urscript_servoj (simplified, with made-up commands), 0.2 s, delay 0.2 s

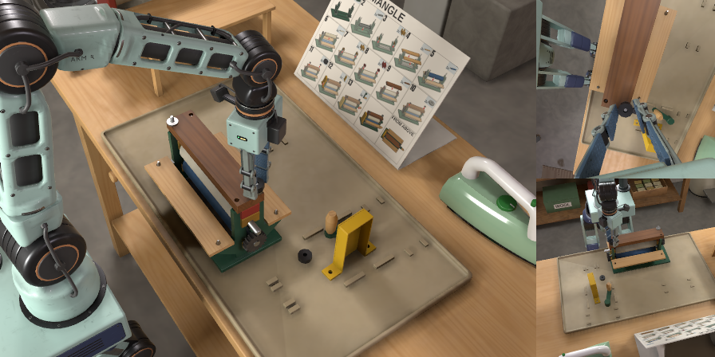R joints -7 4 -13 114 1 62 -127, 412 -38 223, 0 0 -100, 86 50 0, 35. Torso joints 368. Base. Camera -9 -695 1112, 37 55 -75, 83 -56 0
servoj([-0.1171, 0.0759, -0.2243, 1.9928, 0.0162, 1.0776, -2.2115])
rq_move(191)
set_torso([0.368])
set_base([0.000, 0.000, 0.0000])

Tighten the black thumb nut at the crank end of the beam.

servoj([-0.1157, 0.0783, -0.2264, 1.9904, 0.0173, 1.0787, -2.1182])
rq_move(224)
